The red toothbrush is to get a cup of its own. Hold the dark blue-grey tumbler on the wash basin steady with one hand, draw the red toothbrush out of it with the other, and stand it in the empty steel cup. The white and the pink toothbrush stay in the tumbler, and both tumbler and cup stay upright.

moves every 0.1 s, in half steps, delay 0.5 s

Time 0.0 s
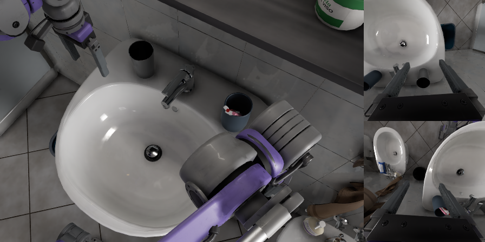C565 R528653285500600500416500554080e446581222 L439650356500600500416500554080e373583276

hold
R499504501501498501500 L503502497499498499500
R499508504504496501500 L508506492499496496500
R496516510508492506500 L516512482497494492500
R490528516514488508500 L527516470493488487500
R489538523518484510500 L537522460489484483500
R490540527523480511500 L544526453487480479500
R492540531525478511500 L547526453486478477500
R493538533527476510500 L551522455484478476500
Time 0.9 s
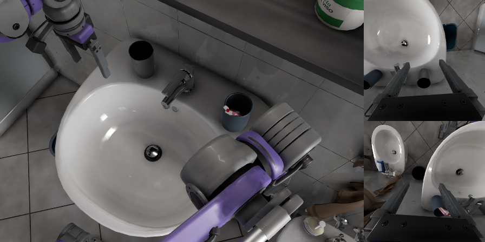C565 R527655286498600503414496551080e446581222 L441652353503600499414504551080e372582275

R496536535528478508500 L551520458483478477500
R499532535528480506500 L549516462482478479500
R501530535530478504500 L549514465480478480500
R501526535530478501500 L551512469480478480500
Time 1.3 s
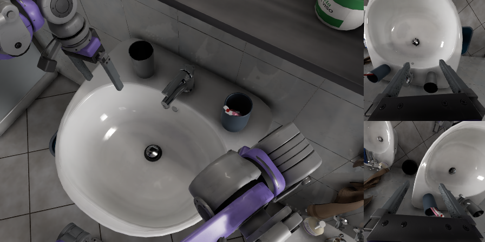C565 R525664292488598519409482536080e448582223 L450657344519598491410521537080e370581272

R506524537530480501500 L551510472480480480500
R507520538531482500500 L549506476480480480500
R511518537531482497500 L549504479479478482500
R513516535531482497500 L549504482477478483500
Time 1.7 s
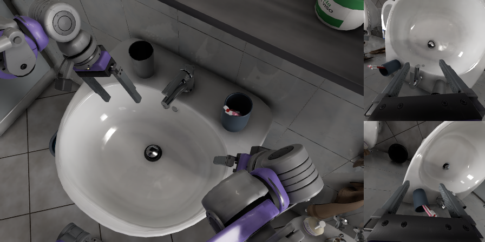C565 R524671300479591536405472515080e453584225 L461661335536592483410539518080e370581271

R514514537531484497500 L549502484476480484500
R517512537533486496500 L548500489476480484500
R518508535533486493500 L547498493476480484500
R520506534531486491500 L547496496476480484500
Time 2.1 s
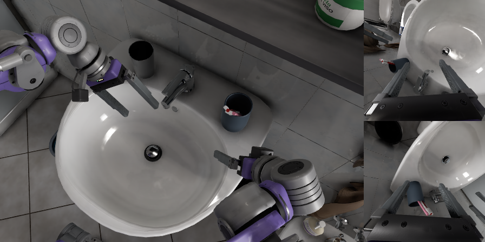C565 R526676308473581553404471494080e460587228 L473662330552582477415553496080e371581272

R523506534533486490500 L548496500476480484500
R524504533533488490500 L548496503473482484500
R523502531531490491500 L548494506472482486500
R521500527527492493500 L547492510473482487500
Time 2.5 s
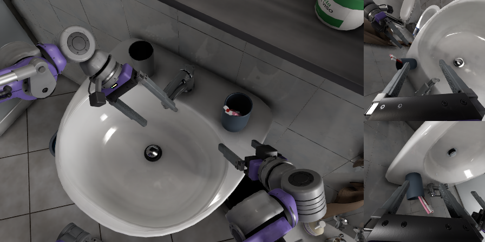C565 R530678316468567567405478477080e468592231 L483662327565571472424559473080e374583275

R517500520520494494500 L544492513473482487500
R510500513513496496500 L544492516473482487500
R504500507507498496500 L541492518475484489500
R501500501 L535494516477488489500
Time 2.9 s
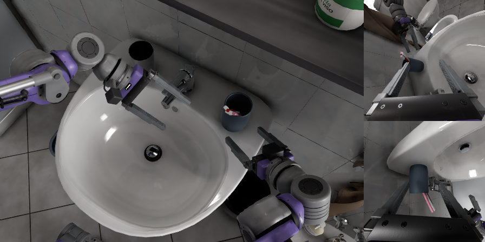C565 R535679323466552578407492464080e476599234 L494661328576557470436560451080e379586279

L525494511483490492500
L517496508490494496500
L508498506494498497500
hold
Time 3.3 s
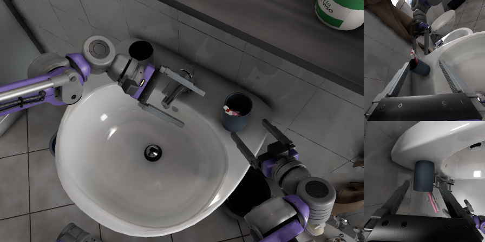C565 R537679326465544582408500461080e479602235 L503660331585544470449553432080e384590284

hold
R499500501 L500500500500500500460
R497502506501502501500 L503502500500500500460
R493508516 L508506503501500501460
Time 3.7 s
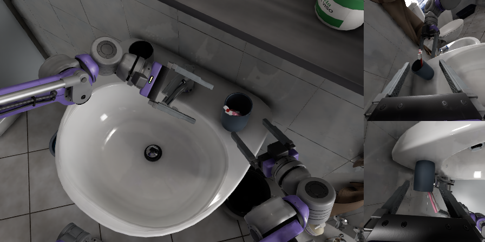C565 R537679326465544583408500461080e479602235 L508659333588537470455548425080e386592286

R489516528499504501500 L516512507501500501460
R484520538499504501500 L524518510500502500466
R482520541 L527520513
R483520540 L527520513501502499500
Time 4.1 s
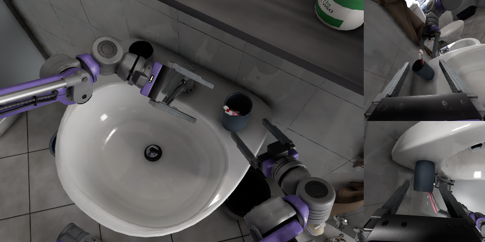C565 R537679327465544583408500461080e479602235 L508659333588537470455548425076e386592287

R489516531 L525518508
R490512524 L525516506
R492510520 L524514501
R493510518 L521512496
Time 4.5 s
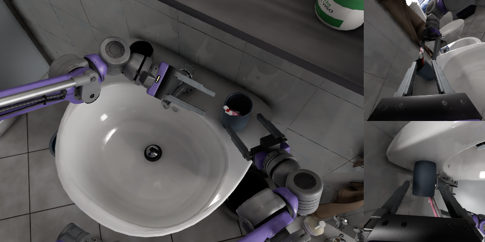C565 R534683334466544583407499463080e479604239 L512662335588537470454548425040e390596290

R494510517 L517508494
R496508513 L513504496500502500500
R497504506
hold
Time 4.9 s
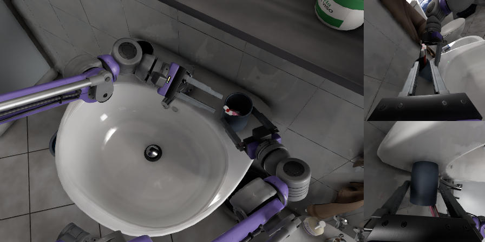C565 R531686340466544583407499463080e479606242 L518666336588537469454549426028e394600292

R500500500500502500492
hold
hold
hold
